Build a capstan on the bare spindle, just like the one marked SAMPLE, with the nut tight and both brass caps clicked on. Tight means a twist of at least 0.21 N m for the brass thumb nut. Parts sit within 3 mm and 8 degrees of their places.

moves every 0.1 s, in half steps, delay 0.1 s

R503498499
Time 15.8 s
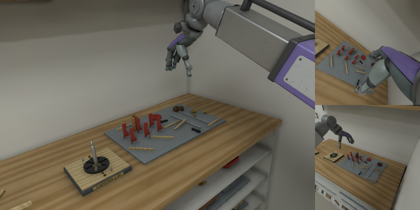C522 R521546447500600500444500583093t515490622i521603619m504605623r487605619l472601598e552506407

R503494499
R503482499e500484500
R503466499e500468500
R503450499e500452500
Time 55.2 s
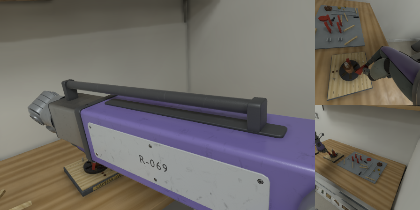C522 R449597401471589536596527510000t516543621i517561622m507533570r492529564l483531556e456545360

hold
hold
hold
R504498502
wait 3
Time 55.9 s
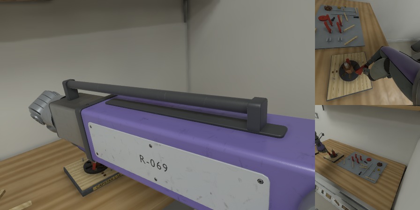C522 R449597401471589536596527510000t516543621i517561622m507533570r492529564l483531556e457545361

R505500504501502503500
R506500507500504504500
R505506513
R501512516
R501514512
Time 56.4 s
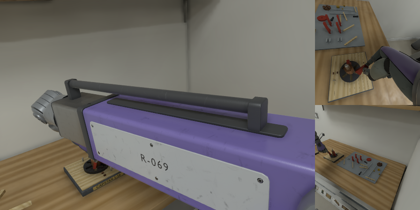C522 R450598402470588536595529509000t516543621i517561622m507533570r492529564l483531556e457545362

R502510505
R504504502501500498500
R502500501500500496500
R493498501497500483500
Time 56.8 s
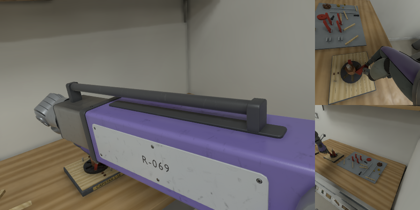C522 R450600404470588536595529509000t516543621i517561622m507533570r492529564l483531556e457547364

R482496505493498472500
R475498511487496465500
R478498514482496467500
R483500518473498472500
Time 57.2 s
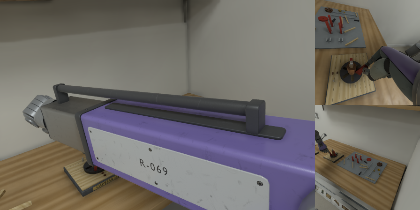C522 R447600405484593532599513509000t516544621i517561622m507533570r492529564l483531556e447548367

R487500523467500480500
R492504527462500487500
R496506527464500492500
R499504517476498495500
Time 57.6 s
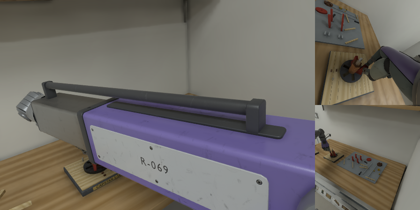C522 R444601408499599511600500509000t516544621i517561622m507533570r492529564l483531556e437549380

hold
hold
hold
R504500502t503516493i502484495r500500499
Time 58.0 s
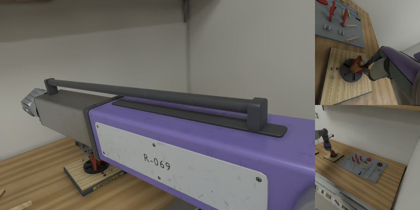C522 R444602410501600500600499510000t516544621i517561622m507533570r492529564l483531556e435550387

R506498501t499500500i500501500r500500499
R508498502t500499500r499500500
R509498500r499500500
Rt500499500i500499500r500500499
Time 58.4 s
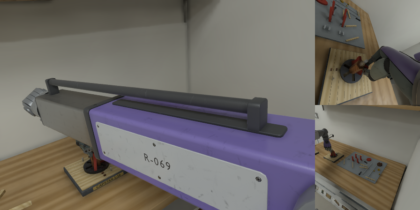C522 R445602410501600500600499510000t515542621i516563622m507533570r492529564l483531557e435550387

Ri500501500r500500499
Rt501497499i500503500
Rt501497499
Rt500496500m500500503r500500502l500500502
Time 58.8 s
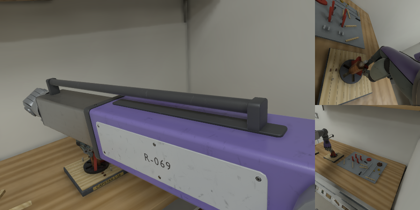C522 R445602410501600500600499510000t516540621i516565623m507532570r492529564l483531557e436550387

Rt499494501i499500500r500499505l500499505
Rt499494501i499499500m500502510r499501509l500500508
Rm500501507l500500507
Ri500498500m500500507r499501505l500501507
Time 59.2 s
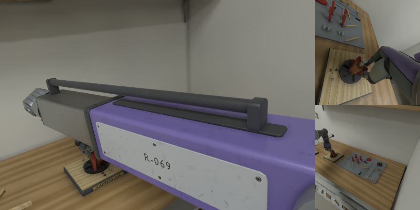C522 R445602410501600500600499510001t515534621i516565623m507533577r492529572l483531563e436550387

R503494499m500501506r500501503l500501505
R503478493t500499501m500503507r500501503l500502505
R508456493500498500500t500497500i500502500r500501502l500501502
R517430516500482500500t500497500l500501502
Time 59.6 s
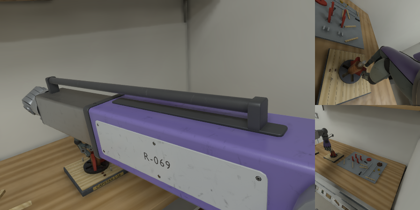C522 R445599409501600500599499510003t515532622i516564622m507535585r491531577l482532569e436548386

R526422549500464500500
R537450587500444500500
R543486612502430501500l500500501
R544512619502422501500
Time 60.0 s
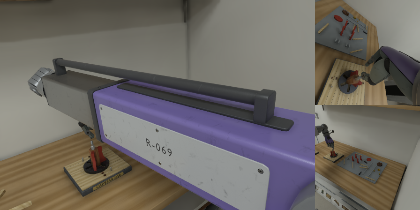C522 R450588421501600500593499537007t515529622i516566623m507536586r491531578l482532570e442538388

R543518617502420501500
R544520610502420501500
R542518605502420501500
R539518597504420502500
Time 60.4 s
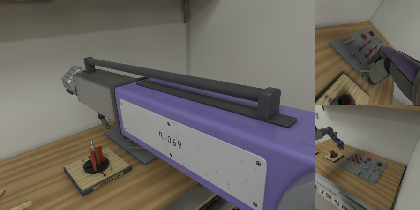C522 R458591444501600499560500580007t515529622i516566623m507536587r491531578l482532570e457540399

R538518590504420502500
R539516582504420502500
R542514577501420503500
R544514571501420503500
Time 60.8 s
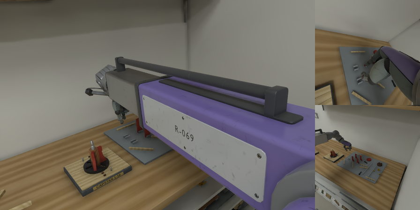C522 R465595461501600500510500599007t515529622i516566623m507536587r491531578l482532570e475543410

R545512565501420503500
R547512557503422503500
R546510548503428503500
R540508534501442503500
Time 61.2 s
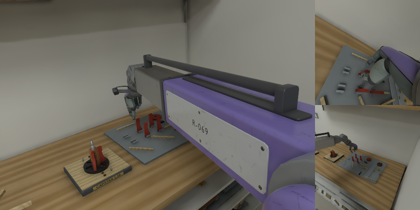C522 R473598474501600500458500591007t515529622i516566623m507536587r491531578l482532570e494545425

R528504520499462502500
R516502509499480502500
hold
hold
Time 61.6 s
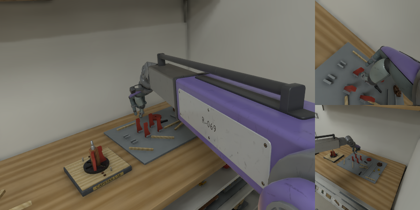C522 R478599478500600500437500578007t515529622i516566623m507536587r491531578l482532570e505547434

hold
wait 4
R502498496
hold
hold
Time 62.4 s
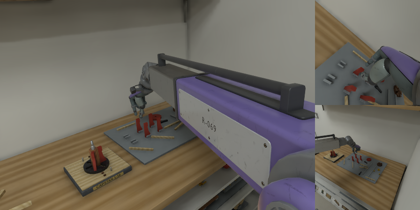C522 R478599477500600500438500578007t515529622i516566623m507536587r491531578l482532570e505547434

hold
R501510498501500498500
R501522498
R501528498
R503526499
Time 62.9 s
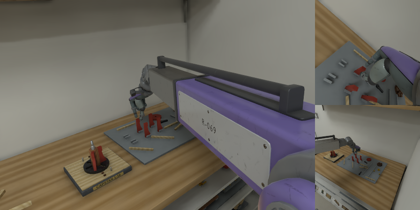C522 R478602477500600500438500578007t515529622i516566623m507536587r491531578l482532570e505549434

R503516497
hold
R501498498
Rt500501501i500498500
Rt500504500i500495499
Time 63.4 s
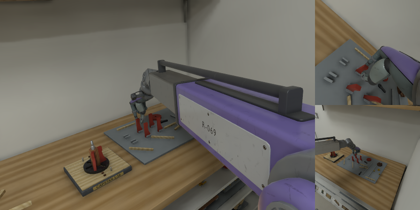C522 R478605477500600500438500578007t515529622i516566623m507536587r491531578l482532570e505552434

Rt500505500
Rt500505500
Rt500504500i500502500
Rt500504500
